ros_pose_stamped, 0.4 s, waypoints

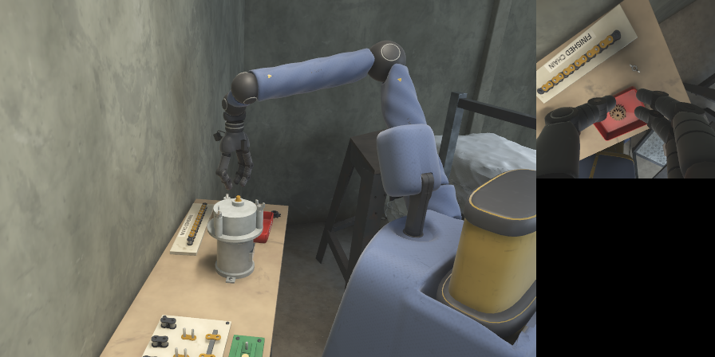R 704 -26 145, 0 0 -100, 12 -99 0, 29, tips 0 -27 177, 15 25 178, -15 25 178. Base. Camera -308 811 695, 66 -65 -38, -69 -72 4
pose: {position: {x: 0.7041, y: -0.0262, z: 0.1452}, orientation: {x: -0.998, y: -0.062, z: 0.002, w: 0.000}}
gripper: {position: 0.0295}
thumb: {thumb_x: 0.0000, thumb_y: -0.0266, thumb_z: 0.1766}
index: {index_x: 0.0152, index_y: 0.0254, index_z: 0.1779}
middle: {middle_x: -0.0152, middle_y: 0.0254, middle_z: 0.1782}
base: {forward: 0.0000, left: 0.0000, turn_left: 0.000}

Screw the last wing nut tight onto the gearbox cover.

pose: {position: {x: 0.7372, y: -0.0579, z: 0.0676}, orientation: {x: -0.982, y: -0.191, z: 0.001, w: -0.003}}
gripper: {position: 0.0299}
thumb: {thumb_x: 0.0000, thumb_y: -0.0269, thumb_z: 0.1767}
index: {index_x: 0.0152, index_y: 0.0258, index_z: 0.1780}
middle: {middle_x: -0.0152, middle_y: 0.0258, middle_z: 0.1776}
